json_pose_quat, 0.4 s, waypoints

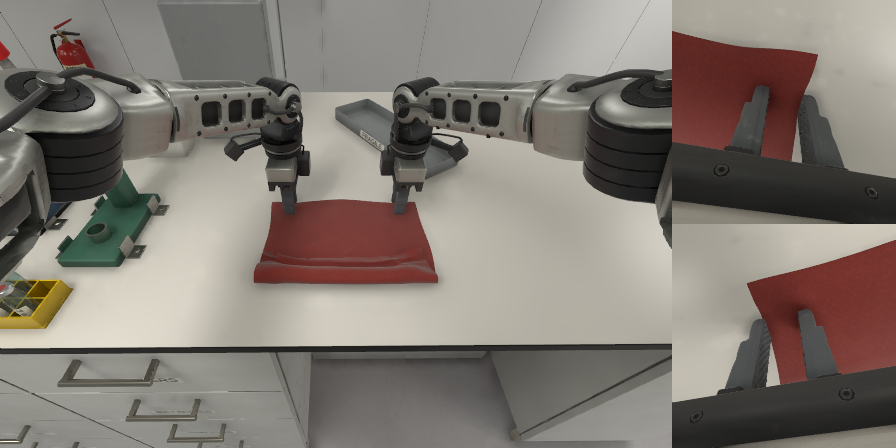R 591 -127 13, 0 0 -100, -100 1 0, 25. L 592 93 13, 0 0 -100, 100 -1 0, 26. Base. Head 0 45. Camera 121 0 422, 71 0 -71, 0 -100 0
{"right": {"position": [0.591, -0.127, 0.013], "rotation": [0.001, 0.702, -0.712, 0.000], "gripper": 0.025}, "left": {"position": [0.592, 0.093, 0.013], "rotation": [0.001, -0.712, -0.702, 0.000], "gripper": 0.026}, "base": [0.000, 0.000, 0.000], "head": [0.000, 0.785]}

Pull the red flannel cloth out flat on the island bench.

{"right": {"position": [0.588, -0.127, 0.011], "rotation": [0.000, 0.702, -0.712, 0.001], "gripper": 0.007}, "left": {"position": [0.589, 0.093, 0.011], "rotation": [0.000, -0.712, -0.702, -0.001], "gripper": 0.008}, "head": [-0.001, 0.784]}
